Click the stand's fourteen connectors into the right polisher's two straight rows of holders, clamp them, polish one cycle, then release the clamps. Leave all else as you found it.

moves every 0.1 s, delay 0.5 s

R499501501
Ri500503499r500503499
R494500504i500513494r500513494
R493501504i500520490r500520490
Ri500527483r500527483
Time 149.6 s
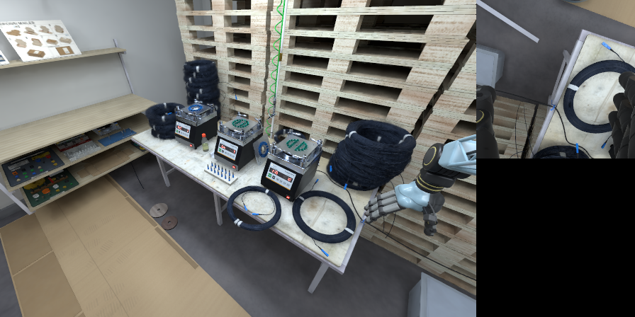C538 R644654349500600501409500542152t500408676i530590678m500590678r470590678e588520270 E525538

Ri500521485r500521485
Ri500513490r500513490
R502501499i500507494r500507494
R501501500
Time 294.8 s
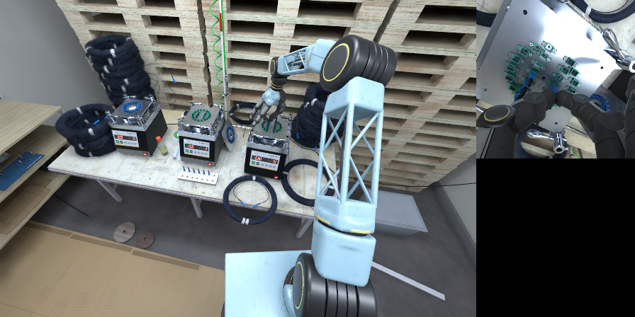C550 R547667460493600498404493472000t500488676i530602674m500510678r470595676e570554357 E498550

R500505500
R500502500
R500500500
R500498500
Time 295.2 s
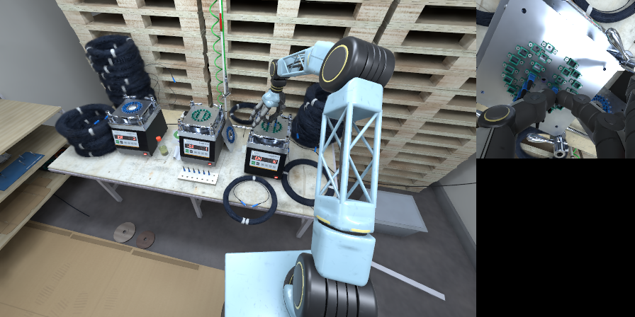C550 R547670461493600499404493472000t500489675i530602674m500510678r470595676e570554358 E498550

R500498500
hold
hold
Rt500506498i500503498m500491496
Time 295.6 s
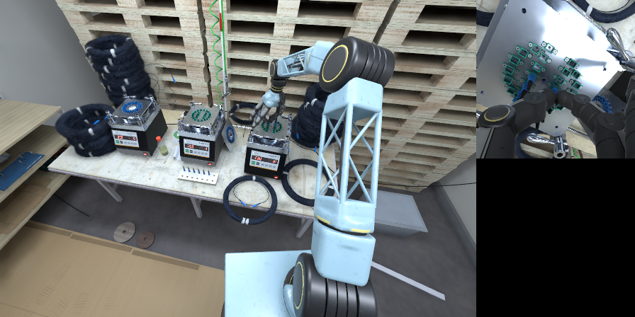C550 R547669460493600498404493472000t500489675i530602674m500510678r470595676e570554357 E498550

R500500500t500500499i500501500m500499500
Rt500499500m500501500
hold
Rt500500499i500500501m500501499
Rt500499500i500500501r500502499
Rt500495500i500504498m500505500r500507497
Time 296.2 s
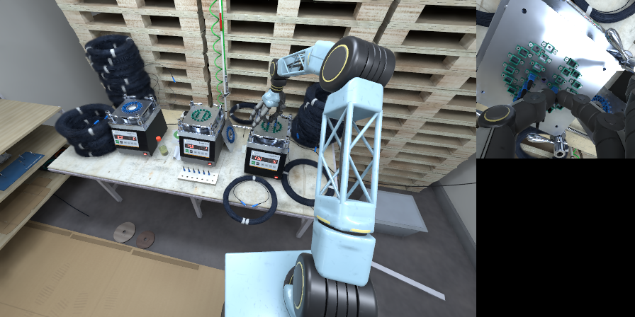C550 R547669460493600498404493472000t500488676i530602674m500511678r470595676e570554357 E498550

Rt500494500i500513491r500518490
Ri500516488r500520488
Rt500498500i500513490m500501500r500517488
R500497499r500512491
R500490499i500505496r500508494
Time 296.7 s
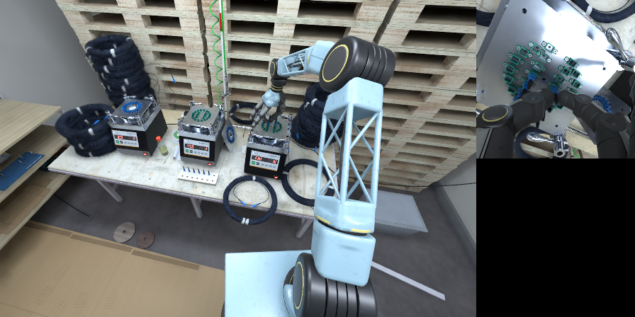C550 R547669460493600498404493472003t500486676i530603674m500513678r470595676e570554357 E498550

R498480497i500506496r500505496
R494472493r500502498
R485473484i500509492
R472482471r500504497
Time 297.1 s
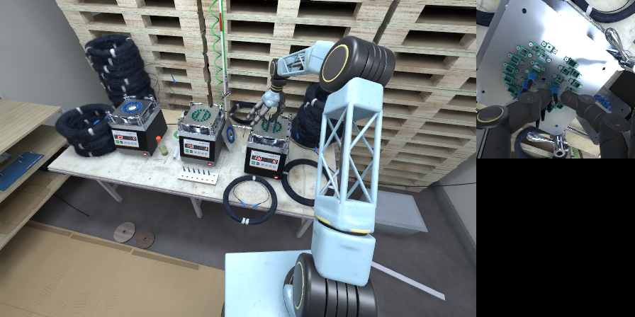C550 R547669460493600498404493472012t500481676i530612667m500517678r470613666e570554357 E498550

R463493462
R460498459499500499500r500503497
R462499459500499499500
R461499459500499499500
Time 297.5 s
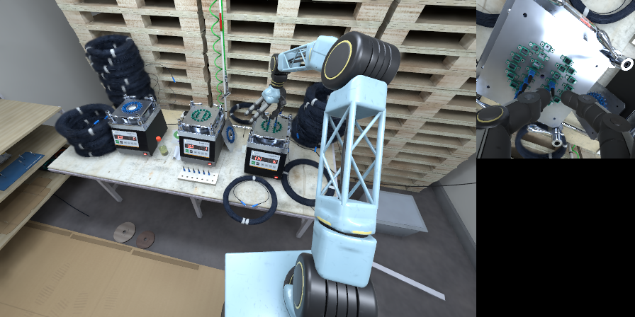C550 R546662459493600498404493472013t500481676i530617663m500517678r470622659e569551354 E498550

R461500459
R459503461499499499500
R458509464
R457515467500499499500
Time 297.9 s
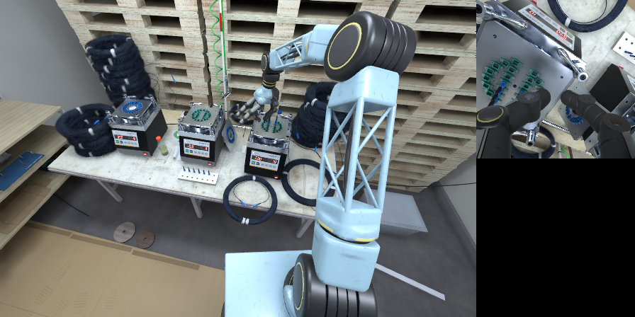C550 R533657446493600499404493472013t500481676i530624657m500517678r470625657e564540345 E498550

R457523473500499499500
R459531479500499499500
R461538486500499499500
R464543492500499499500
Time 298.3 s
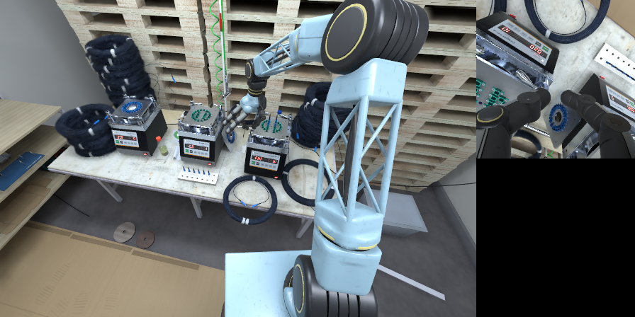C550 R517657430495600499404495471013t500481676i530624657m500517678r470625657e557532337 E498550

R466545498
R468548502500499499500
R470548503501499499500
R470548503
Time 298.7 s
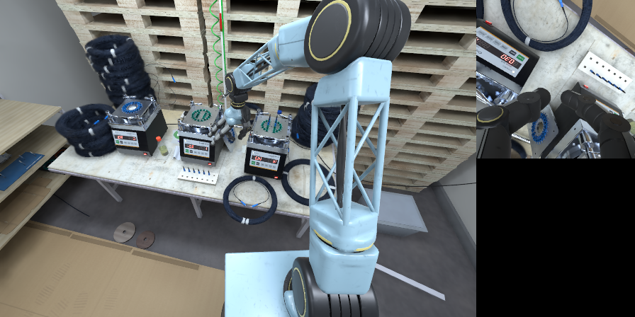C550 R500665419497600499405496470013t500481676i530624657m500517678r470625657e548531336 E498550

R470548504501499500500
R470549504501499500500
R470549504
R471548504
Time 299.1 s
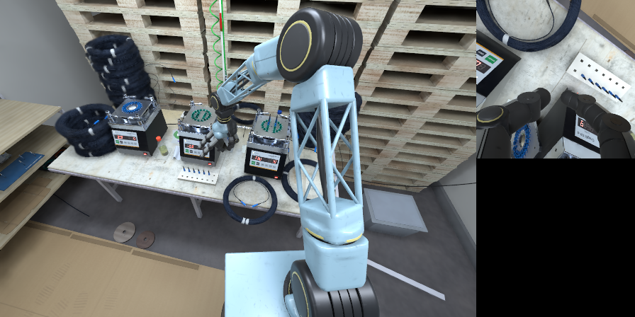C550 R486682417498600499405498469013t500481676i530624657m500517678r470625657e538540345 E498550

R473545503501499499500
R476540503
R480531502
R488520502
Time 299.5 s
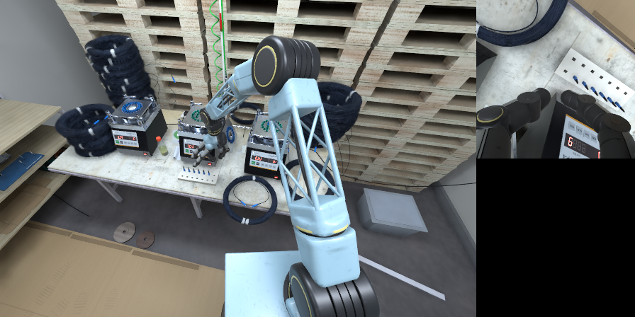C550 R473702418499600499405499468013t500481676i530624657m500517678r470625657e527554355 E498550

R494511501501500501500
hold
R499502500
hold
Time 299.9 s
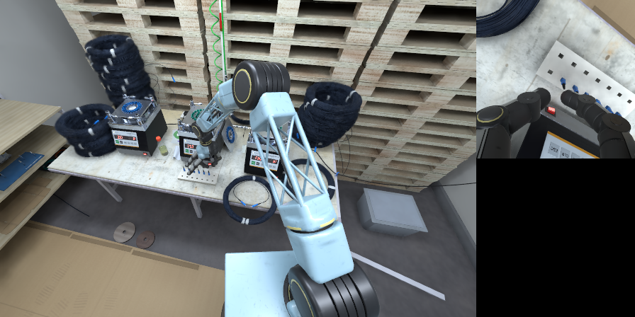C550 R462720419501600499406500467013t500481676i530624657m500517678r470625657e516568361 E498550

hold
hold
R501505500
R501511501
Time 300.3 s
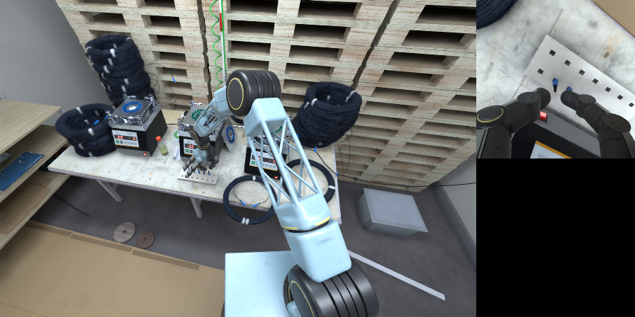C550 R459725420500600500406500467013t500481676i530624657m500517678r470625657e513573363 E498550

R500517501
R500519500
R500515499
R501509500
hold
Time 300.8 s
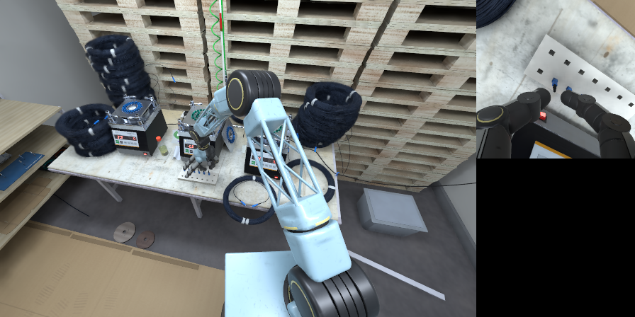C550 R458726420500600500406500467013t500481676i530624657m500517678r470625657e512573363 E498550

R500502500
hold
hold
hold
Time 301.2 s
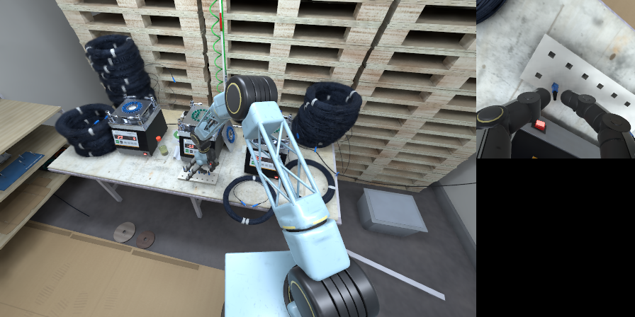C550 R459732420500600500406500467013t500481676i530624657m500517678r470625657e511577365 E498550

Rt500503500m500496500
Rt500505500m500495500
Rm500495500
Rt500505500m500495500
Rt500505500m500495500
Rt500501500m500499500
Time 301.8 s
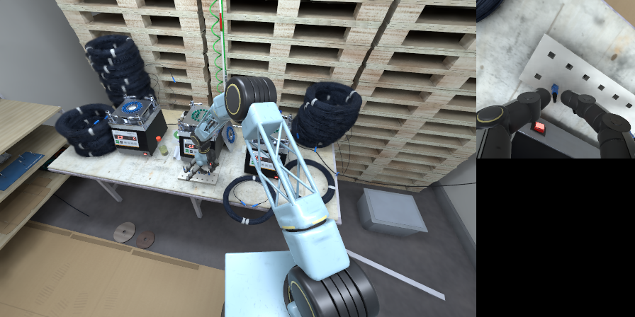C550 R458733420500600500406500467013t500481676i530624657m500517678r470625657e511578365 E498550

Rt500503498i500498502m500493496r500498502
Rt500507496i500493506m500486493r500493506
Rt500511495i500493506m500482492r500493506
Ri500492506m500484492r500492506
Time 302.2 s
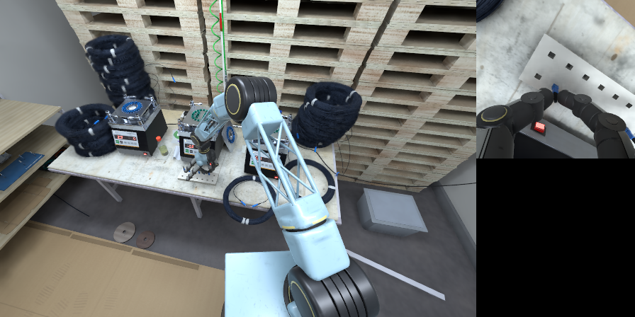C550 R458733420500600500406500467003t500486676i530624657m500512678r470625657e511578365 E498550

Ri500492506m500484493r500492506
Ri500492506r500492506
Ri500492505r500492505
Ri500492505r500492505
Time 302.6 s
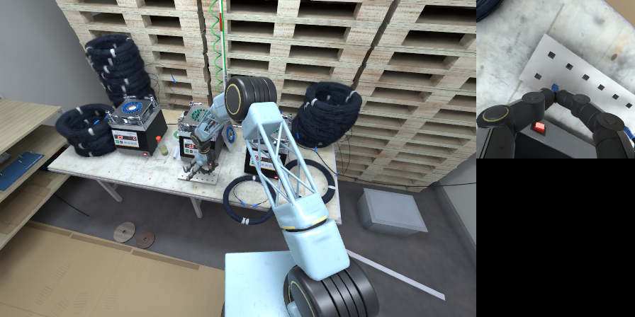C550 R458733420500600500406500467000t500487675i530622659m500510678r470623659e511578365 E498550

Ri500492505r500492505
Ri500492505r500492505
Rr500493504
hold
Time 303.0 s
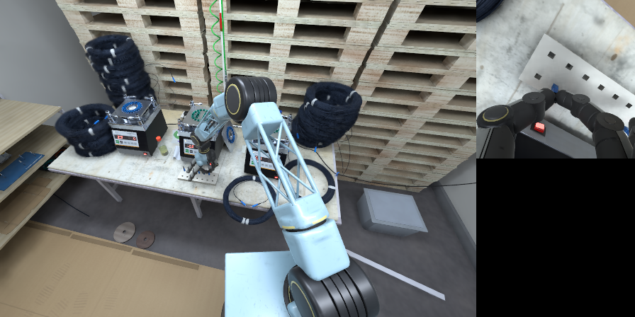C550 R458733420500600500406500467000t500487675i530612667m500509677r470613667e511578365 E498550

hold
hold
Rr500498501
hold
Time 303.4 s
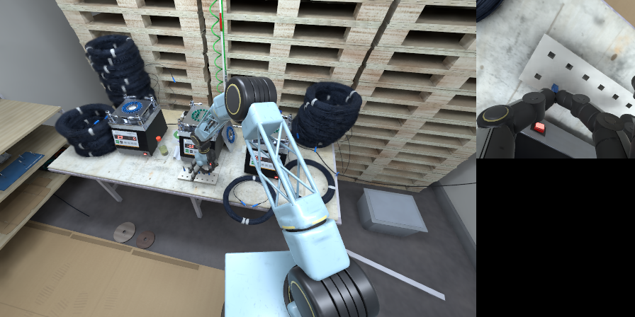C550 R458733420500600500406500467000t500487675i530604672m500509678r470604672e511578365 E498550

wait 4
R501497500
R501491500
R500481500
R500474499
R500468500
R500469500
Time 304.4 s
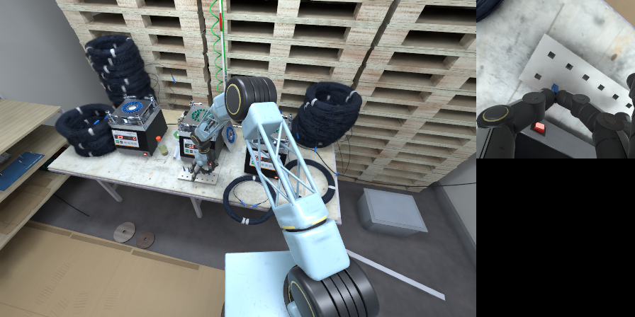C550 R458733420500600500406500467000t500487675i530599675m500509678r470597676e511578365 E498550

R500480501
hold
R501501500
R500501500
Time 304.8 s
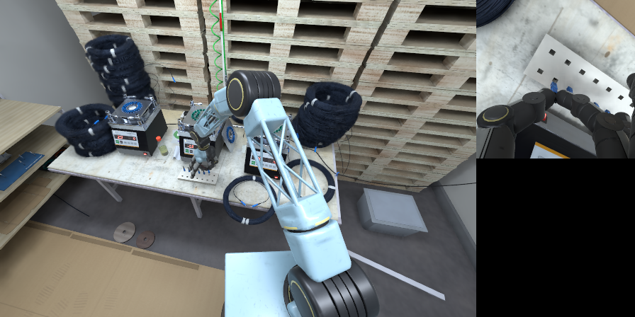C550 R459725420500600500406500467000t500488675i530599675m500509678r470597676e512573363 E498550

hold
R503497499
R509490499
R518478498501500501500
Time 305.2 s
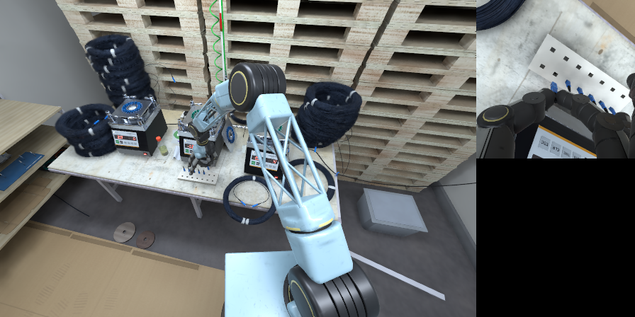C550 R459718420500600500406500467000t500488675i530599675m500509678r470597676e514567361 E498550

R526469496
R532461495502501502500
R534458495502501502500e529458476
R535456495502501502500
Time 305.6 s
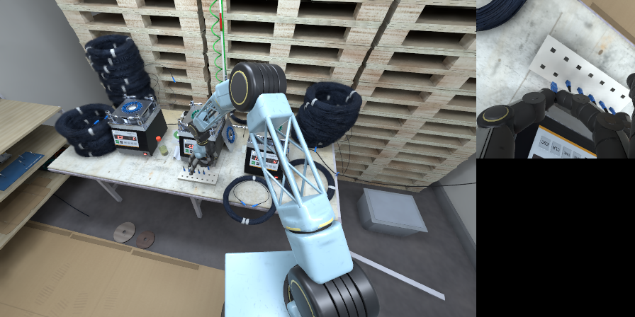C550 R459717420500600500406500467000t500488675i530599675m500509678r470597676e515567360 E498550

R535456495502501502500
R536457495502501502500
R537456495502501502500
R536456494502501502500
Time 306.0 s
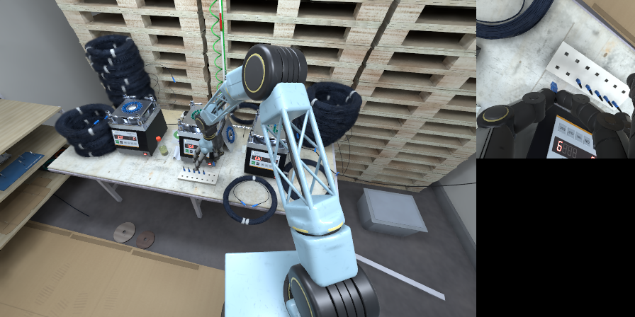C550 R470703418498600503405499468000t500488675i530599675m500509678r470597676e523556355 E498550

R536457495502501503500
R538458497502501503500
R540460501503501503500
R542464506503501503500
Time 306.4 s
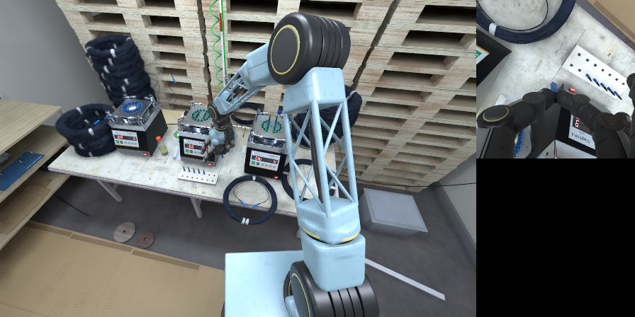C550 R484685417495600507405497469000t500488675i530599675m500509678r470597676e535540345 E498550

R545469510502501503500
R547476518502501503500
R548483525503501502500
R547491529503501502500
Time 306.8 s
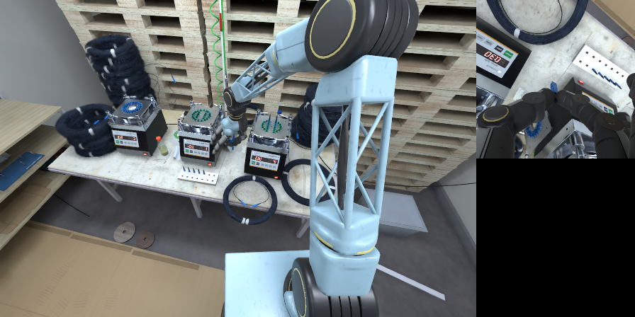C550 R499667415491599511405495470000t500488675i530599675m500509678r470597676e548528331 E498550

R546497533503501503500
R545502535503501503500
R545505537503501502500
R543510536503501502500
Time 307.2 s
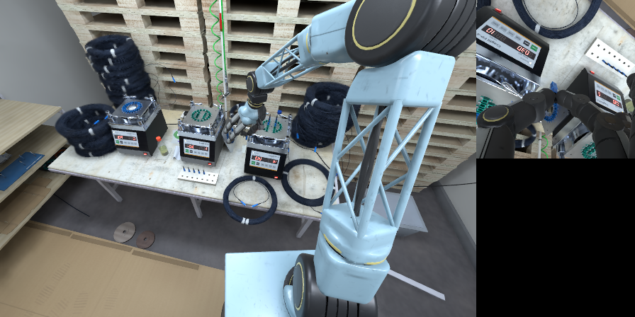C550 R517655420487598515405492471000t500488675i530599675m500509678r470597676e559522322 E498550

R542515535503501502500
R538519531503500502500
R531519525
R521516517502501501500
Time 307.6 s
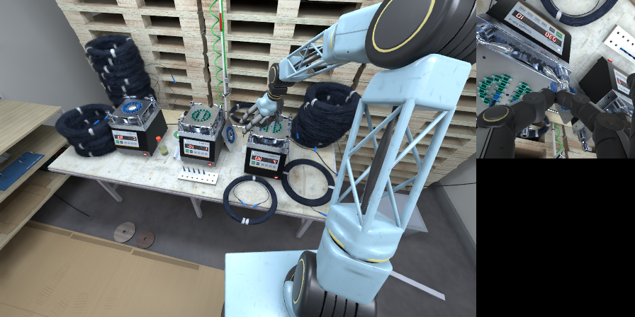C550 R535654434484597519405490471000t500488675i530599675m500509678r470597676e569525325 E498550

R512511510
R506506505
hold
hold
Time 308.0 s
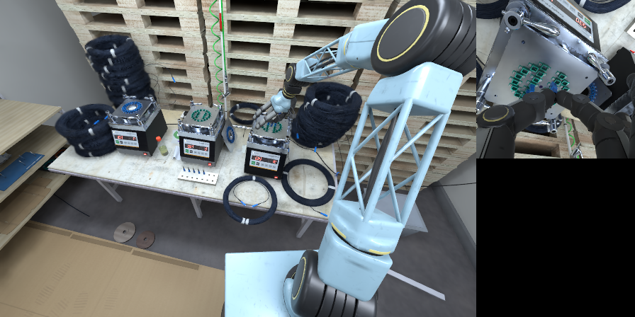C550 R550658446481596522405488472000t500488675i530599675m500509678r470597676e580533333 E498550

hold
hold
hold
hold
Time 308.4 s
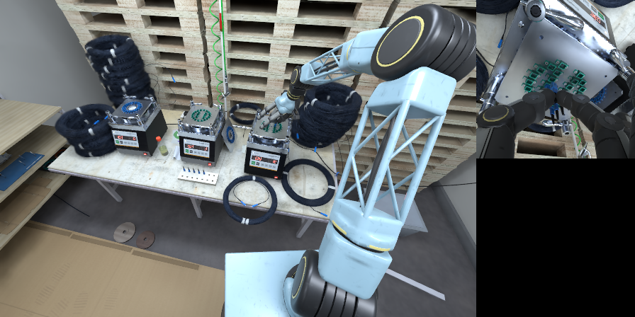C550 R557663451481595523405487472000t500488675i530599675m500509678r470597676e584538337 E498550

R500501500
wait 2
R500505500501499501500
R501507500501498502500
R502507499
R502504498
R500502497
R501502497
